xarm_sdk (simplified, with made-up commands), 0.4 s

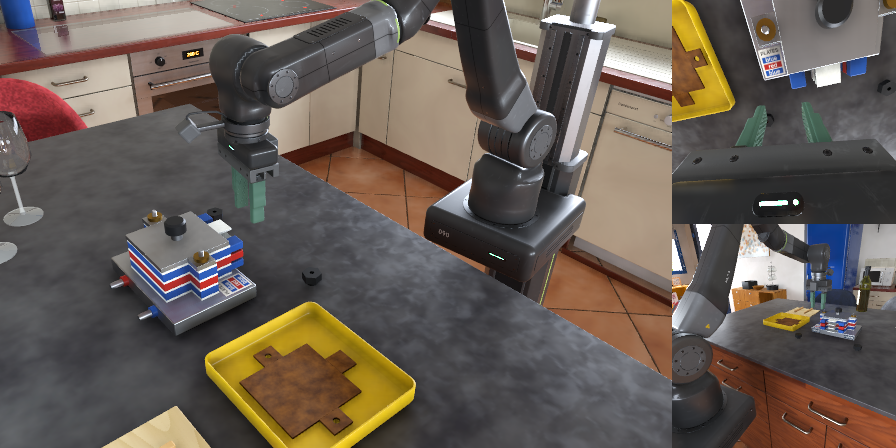R 636 -178 154, 1 0 -100, -27 -96 0, 44. Base. Camera 1164 431 628, -66 -54 -53, -65 76 4
arm.set_servo_cartesian([635.9, -177.9, 153.9, -180.0, -0.6, -15.5])
arm.set_gripper_position(336)
base.move(0.0, 0.0, 0.0)

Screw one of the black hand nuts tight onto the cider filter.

arm.set_servo_cartesian([573.8, -113.8, 137.8, -179.9, -0.2, -21.9])
base.move(0.0, -0.1, 0.0)
